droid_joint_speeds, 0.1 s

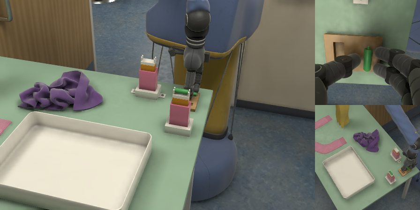R joints 123 -2 -110 125 -55 16 22, 454 176 34, 0 0 -100, -97 -25 0, 21, tips 0 -23 176, 15 21 178, -15 21 178. Torso joints 537. Camera 1507 603 803, -71 -38 -60, -48 88 2

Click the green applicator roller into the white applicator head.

[0.00, 0.00, 0.00, 0.00, 0.00, 0.00, 0.00, 0.91, 0.000, 0.000, 0.000, 0.000, -0.014, 0.001, 0.000, 0.000, 0.000, 0.000]
